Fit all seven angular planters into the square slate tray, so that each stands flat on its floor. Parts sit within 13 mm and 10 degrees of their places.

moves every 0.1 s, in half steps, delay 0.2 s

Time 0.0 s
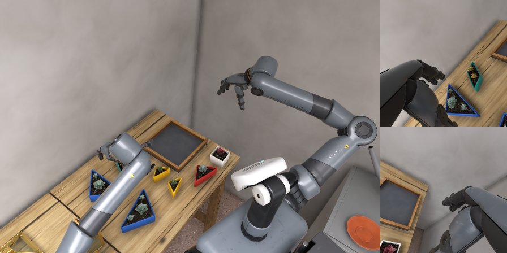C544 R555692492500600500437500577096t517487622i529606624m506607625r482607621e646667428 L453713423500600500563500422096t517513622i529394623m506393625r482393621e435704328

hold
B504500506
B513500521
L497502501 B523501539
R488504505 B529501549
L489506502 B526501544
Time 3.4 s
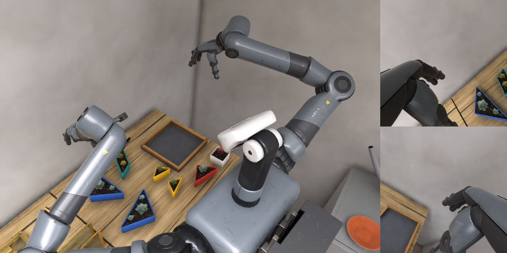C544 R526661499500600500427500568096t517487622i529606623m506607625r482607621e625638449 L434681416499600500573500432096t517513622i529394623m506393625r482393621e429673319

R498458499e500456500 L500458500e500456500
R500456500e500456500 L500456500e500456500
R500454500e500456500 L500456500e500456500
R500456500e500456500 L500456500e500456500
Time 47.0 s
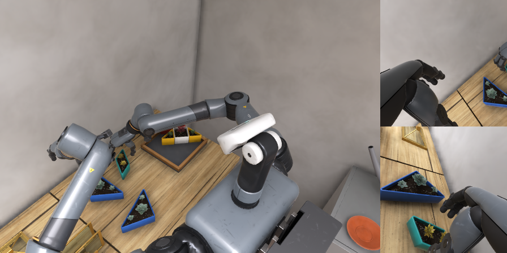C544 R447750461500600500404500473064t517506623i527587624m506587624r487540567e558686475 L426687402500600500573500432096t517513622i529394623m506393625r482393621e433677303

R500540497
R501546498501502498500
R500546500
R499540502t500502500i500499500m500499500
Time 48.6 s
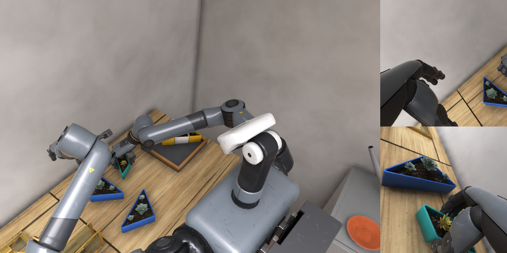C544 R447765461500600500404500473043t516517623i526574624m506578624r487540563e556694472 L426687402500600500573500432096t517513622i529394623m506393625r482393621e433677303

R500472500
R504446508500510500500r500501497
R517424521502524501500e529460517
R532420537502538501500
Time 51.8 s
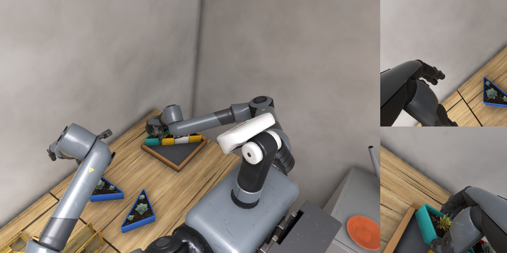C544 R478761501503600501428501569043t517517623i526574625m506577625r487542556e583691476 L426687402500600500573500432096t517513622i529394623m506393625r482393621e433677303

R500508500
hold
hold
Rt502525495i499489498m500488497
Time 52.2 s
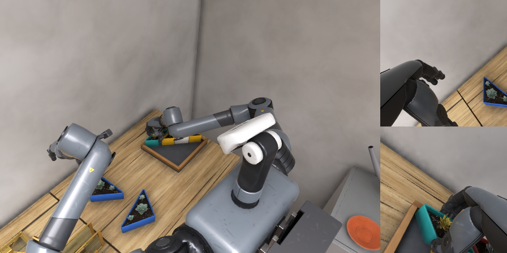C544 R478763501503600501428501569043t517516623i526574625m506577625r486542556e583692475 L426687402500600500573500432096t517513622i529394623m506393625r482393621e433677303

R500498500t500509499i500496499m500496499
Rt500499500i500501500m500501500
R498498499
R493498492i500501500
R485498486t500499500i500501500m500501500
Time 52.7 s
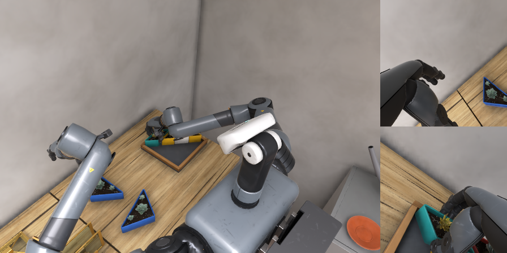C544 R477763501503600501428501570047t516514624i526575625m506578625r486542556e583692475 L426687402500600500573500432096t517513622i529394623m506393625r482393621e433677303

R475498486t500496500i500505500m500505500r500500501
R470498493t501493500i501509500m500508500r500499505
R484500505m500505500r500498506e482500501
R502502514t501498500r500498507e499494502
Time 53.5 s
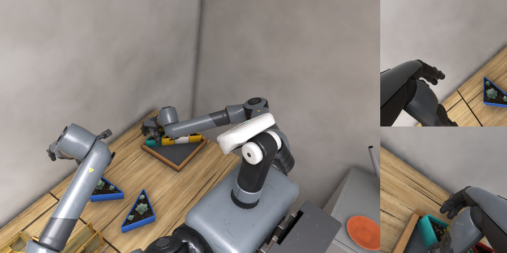C544 R474763501503600501428501570062t518506624i527584625m506585625r487540565e579692476 L426687402500600500573500432096t517513622i529394623m506393625r482393621e433677303

hold
Rt498504500
Rt499504500
hold
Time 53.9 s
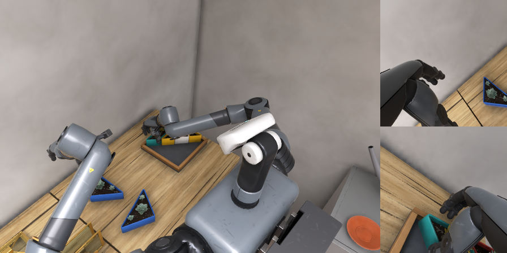C544 R474763502503600501428501570060t517508624i527584625m506585625r487540566e579692476 L426687402500600500573500432096t517513622i529394623m506393625r482393621e433677303

hold
hold
hold
R498496496
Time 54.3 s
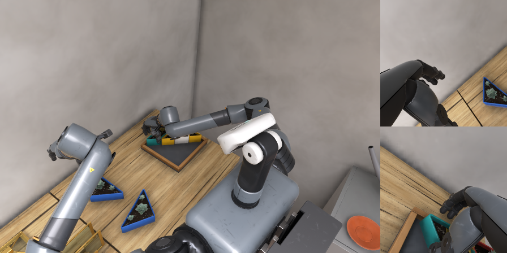C544 R474763502503600501428501570059t516509624i527584625m506585625r487540566e579692476 L426687402500600500573500432096t517513622i529394623m506393625r482393621e433677303

R498490493
R498474496t500501500
R498458493500498500500t500497500i500502500m500502500
R485442473500486500500t501490500i501508500m500508500
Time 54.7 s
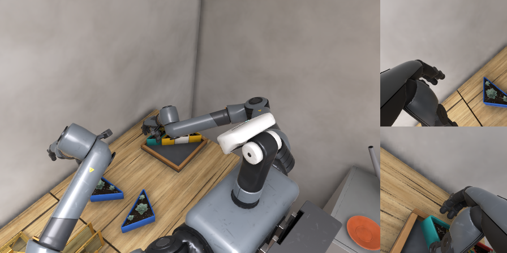C544 R474760501503600501428501570057t516511624i527584625m506585625r487540566e579691476 L426687402500600500573500432096t517513622i529394623m506393625r482393621e433677303

R470438450500472500500t501485500i501512500m500513499
R458450433497456500500t501482499i502516500m500516499
R453472424497444500500t500486498i501513499m500514499e479476504
R451486422497438500500t500492499m500508500e470484503
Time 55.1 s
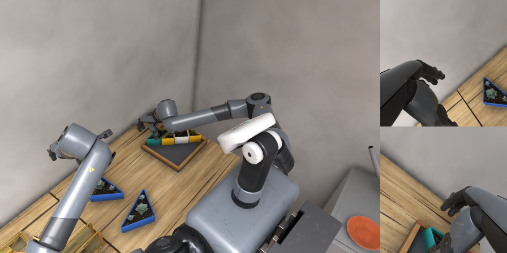C544 R468748492502600501416501554084t517497624i528597625m506597624r487540566e579687477 L426687402500600500573500432096t517513622i529394623m506393625r482393621e433677303

R453490426497436500500e464490500
R455496428497436500500e460490500
R456498429498438499500i500501500e454490498
R456500429498438499500
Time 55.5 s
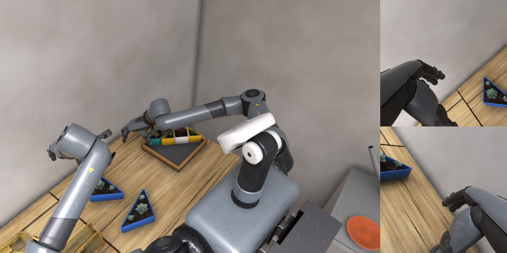C544 R458746475502600501401501510096t517489622i529604624m506605624r487540566e571683477 L426687402500600500573500432096t517513622i529394623m506393625r482393621e433677303

R455500430497436500500
R457504432497436500500
R457504432499438502500
R459504431499438502500
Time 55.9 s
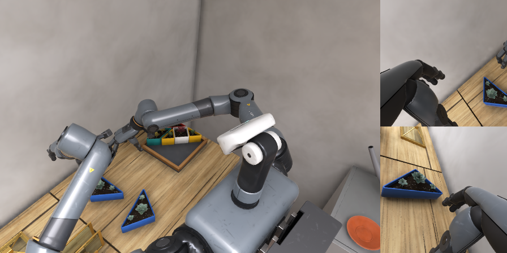C544 R449747460502600501407502464096t517489622i529605624m506605624r487540566e558684475 L426687402500600500573500432096t517513622i529394623m506393625r482393621e433677303

R459504431499436502500
R457506432500436500500
R457508432500436500500
R457508434500438500500
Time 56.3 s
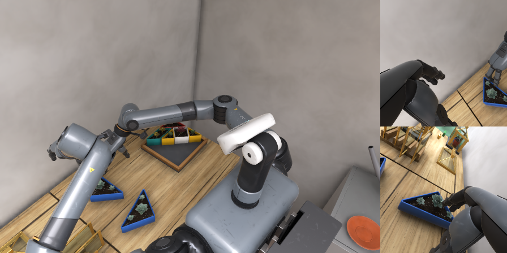C544 R440748445501600500433501426096t517489622i529605624m506605624r487540566e541688467 L426687402500600500573500432096t517513622i529394623m506393625r482393621e432677303

R460510437499442502500
R468506450499454502500
R478506466500468500500
R491502483502482501500
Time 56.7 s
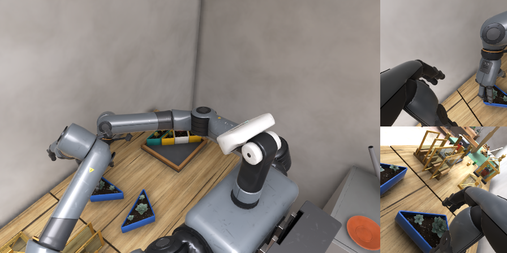C544 R431750432501600500469500405096t517489622i529605624m506605624r487540566e523690452 L426687402500600500573500432096t517513622i529394623m506393625r482393621e433677303

hold
hold
R500500503
hold
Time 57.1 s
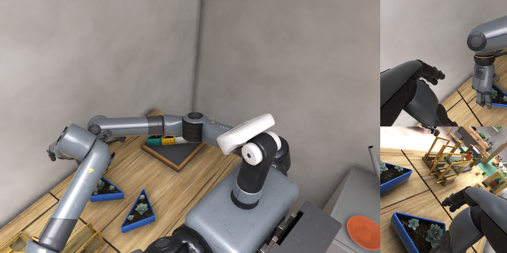C544 R430750430500600500477500403096t517489622i529605624m506605624r487540566e519689448 L426687402500600500573500432096t517513622i529394623m506393625r482393621e433677303

R500502500
R500516500e498500496
R502532501e494506491
R500542503
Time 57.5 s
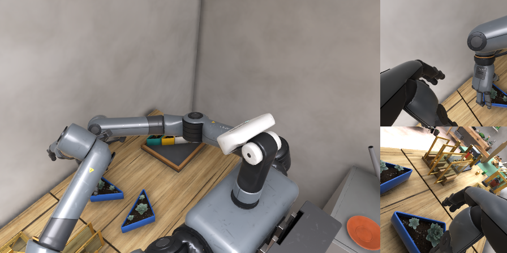C544 R430752430500600500477500403096t517489622i529605624m506605624r487540566e519689447 L426687402500600500573500432096t517513622i529394623m506393625r482393621e433677303

R500546503
R502542501
R500536500t500501500i500498501m500497500
R500528500t500506501i499492501m500491500
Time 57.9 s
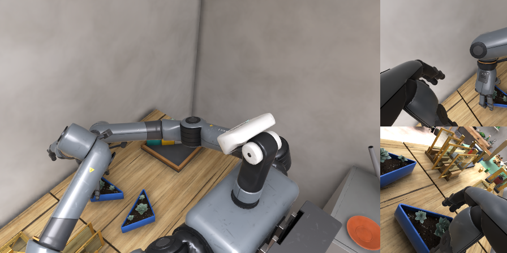C544 R430761430500600500477500403096t517489622i529605624m506605624r487540566e517693443 L426687402500600500573500432096t517513622i529394623m506393625r482393621e433677303

R500518500t500512501i499489501m500488500
R500510500t500515501i499488500m500488500
Rt500513500i499490499m500501500
Rt500499500i499490499
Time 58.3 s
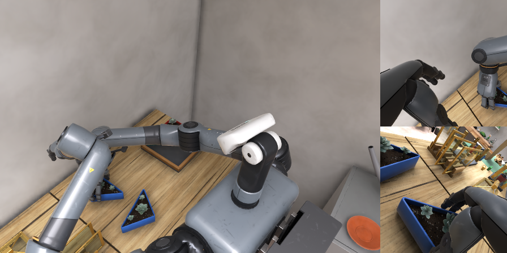C544 R430765430500600500477500403081t517497623i528593625m506597624r487540566e516694440 L426687402500600500573500432096t517513622i529394623m506393625r482393621e433677303

Ri499494500
Rt500514501i500495501m500491500r500500499
Rt501531500i499492501m500486500r500500497
Rt502541497i499488500m500482499
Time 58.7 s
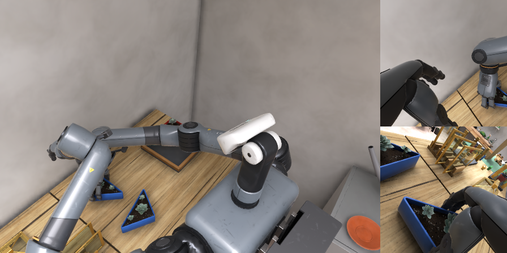C544 R430766430500600500477500403079t517497623i527587625m506597624r487540566e516694440 L426687402500600500573500432096t517513622i529394623m506393625r482393621e433677303

Rt502536496i499485499r500500497
R501496498t502534496m500482499r500500497
R501480498
R505460504500502500500r500500497
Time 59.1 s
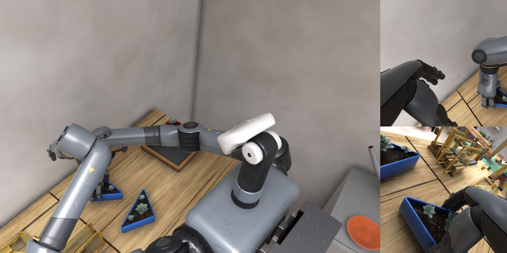C544 R430765430500600500477500403074t517502624i527588625m506597624r487540562e516694441 L426687402500600500573500432096t517513622i529394623m506393625r482393621e433677303

R521442516500510500500
R541432529500518500500r500501497e569478593
R562440545499528502500e595478603
R577454554497536500500e611484595
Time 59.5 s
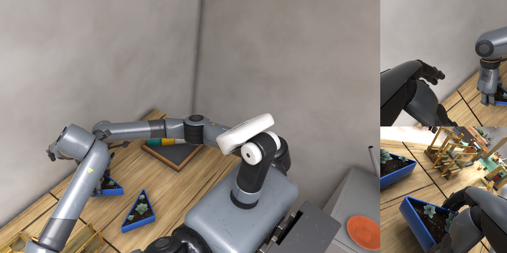C544 R434755433500600501470501405074t517502624i527588625m506597624r487541559e525691454 L426687402500600500573500432096t517513622i529394623m506393625r482393621e433677303

R585470557498542499500r500501498e622486581
R586478556498544499500e624482565
R587484557500546500500e622478551
R586488558500546500500e620474537
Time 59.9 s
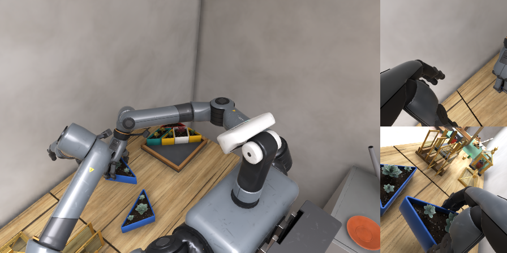C544 R451748446500600500443500418074t517502624i527588625m506597624r487542557e550688472 L426687403500600500573500432096t517513622i529394623m506393625r482393621e433677303

R586492558498546499500e613474523
R585496560498548499500e609472513
R585498560500548500500e606468503
R585500560501548498500
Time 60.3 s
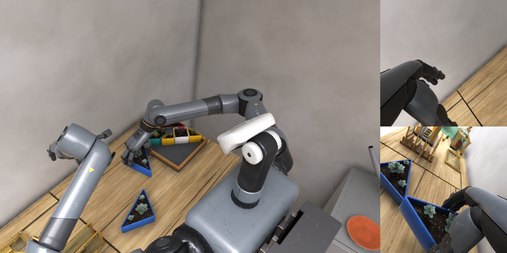C544 R469746459500600500418499443074t517502624i527588625m506597624r487542556e576682477 L426687402500600500573500432096t517513622i529394623m506393625r482393621e433677303

R585500560501548498500
R585502560500548500500
R585502560500550500500
R585504560500550500500
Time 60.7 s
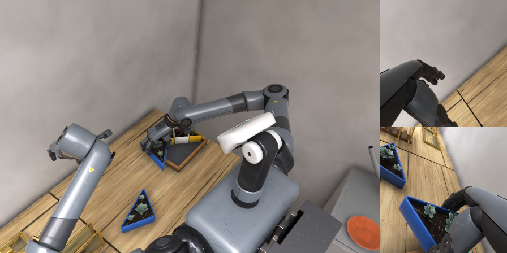C544 R488747472500600500403500476074t517502624i527588625m506597624r487542556e597675475 L426687402500600500573500432096t517513622i529394623m506393625r482393621e433676302

R583506559500548500500
R580506556501546498500
R564504544501536498500
R544502531500526500500
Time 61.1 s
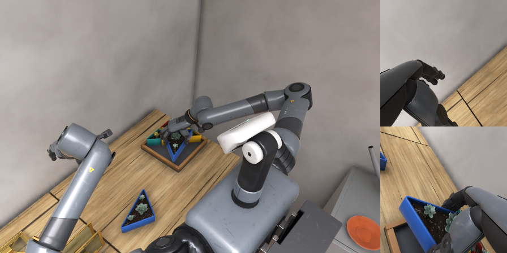C544 R506748485500600500401500512074t517502624i527588625m506597624r487542556e613667468 L426687402500600500573500432096t517513622i529394623m506393625r482393621e433676302

R521502516500514500500
R506500505
R500498500
hold
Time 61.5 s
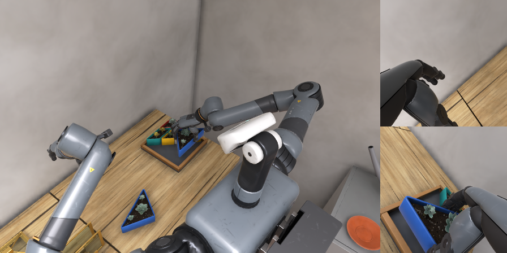C544 R512749489499600500403499524074t517502624i527588625m506597624r487542556e616664465 L426687402500600500573500432096t517513622i529394623m506393625r482393621e433676302

hold
R501498496501498498500
R502502491504498498500
R500506493504498498500
R501510496
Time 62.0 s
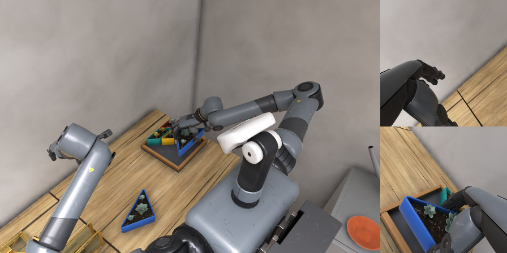C544 R512749489500600501403500523074t517502624i527588625m506597624r487542556e616665465 L426687402500600500573500432096t517513622i529394623m506393625r482393621e433676302

R500516497
R501522498
R502524501
R502524504
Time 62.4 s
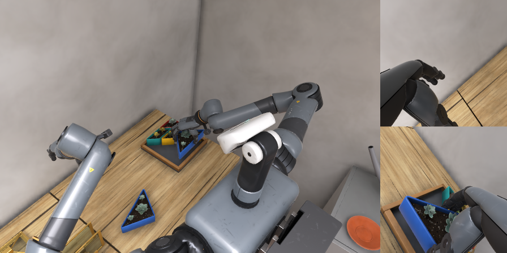C544 R512752488501600502402500522074t517502624i527588625m506597624r487542556e616667466 L426687402500600500573500432096t517513622i529394623m506393625r482393621e433676302

R502524501
R502524501
R504520501
R510518503
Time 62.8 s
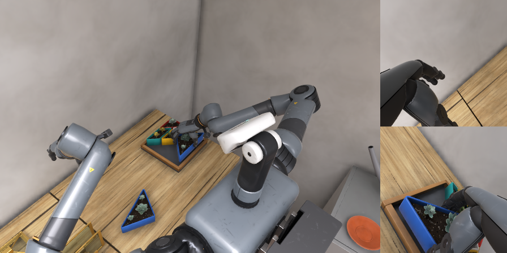C544 R512758489501600502403500522074t517502624i527588625m506597624r487542556e615670467 L426687402500600500573500432096t517513622i529394623m506393625r482393621e433676302

R510514503
R506512502t503533497r500501500
R506510502
R506510502
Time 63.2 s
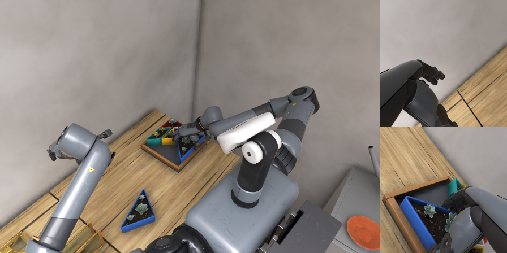C544 R513762489500600502402500522073t517503624i527589625m506597624r487542556e615672467 L426687402500600500573500432096t517513622i529394623m506393625r482393621e433676302

hold
hold
hold
L502500501
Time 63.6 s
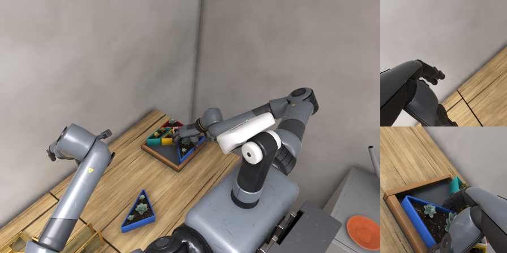C544 R513763489500600502402500522074t517503624i527589625m506597624r486543556e615673467 L426687402500600500573500432096t517513622i529394623m506393625r482393621e433676302

R504504501t502526498i499487500m500485499
R503502502t501510500i500495500m500494500
R500500503t500499500i500501500m500501500
R499500502i500501500m500501500 L500498500
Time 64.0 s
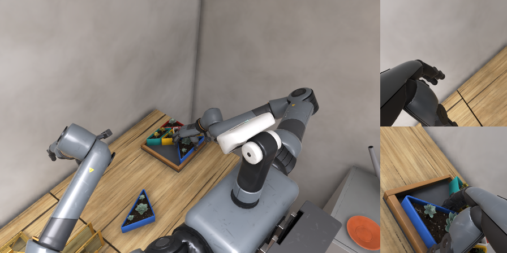C544 R513763489500600502402500522074t517503623i527589625m506598624r486543556e615673467 L426687402500600500573500432096t517513622i529394623m506393625r482393621e433676303

Rt500499500i500502500m500502500
R500498500t500499500i500502500m500502500
R500496500t500495500i501506500m500505500r500500501
R500480500t499492500i501508500m500507500r500499505
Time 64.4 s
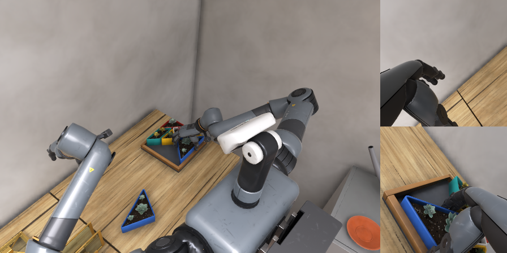C544 R513763490501600502403500522080t518500623i528592625m506600624r486543556e615673467 L426687402500600500573500432096t517513622i529394623m506393625r482393621e433676303

R497460498t499497500i500504500m500502500r500497507 L501500498
R477444480500502500500t500495500i501506500m500503500r500498507
R456440456500506500500t500495499i501506500r500499505
R437452437500510500500r500500503e476510515
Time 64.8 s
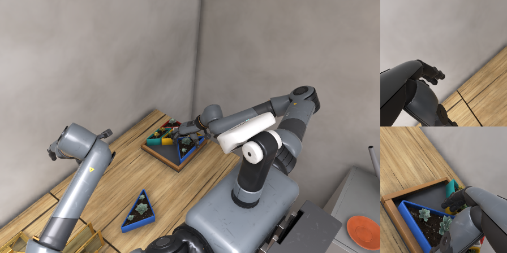C544 R511756488501600502403500523091t517494623i528599625m506605624r487541563e615669467 L426687402500600500573500432096t517513622i529394623m506393625r482393621e433676303

R429468425497514500500i500502499r500500502
R426480419499518502500
R430486414500520500500m500499500
R435490410500518500500
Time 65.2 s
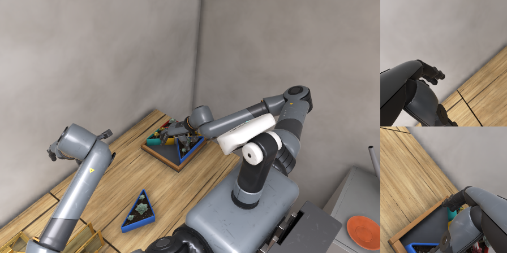C544 R497748473501600501405500533096t517488622i529601625m506607624r487541566e608675471 L426687402500600500573500432096t517513622i529394623m506393625r482393621e433677303

R441494407500518500500
R446498403500520500500m500499500e410564512
R448498400500520500500e401560505
R455500398502520501500e398560495
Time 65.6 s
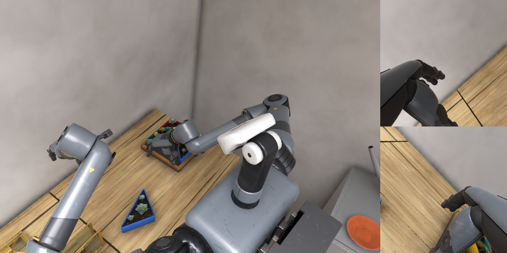C544 R484746453501600501411500546096t517488622i528600625m506606624r487541566e591690475 L426687402500600500573500432096t517513622i529394623m506393625r482393621e433677303

R462504395502520501500
R470506394500518500500
R476508393500518500500
R480510394500518500500e401546455
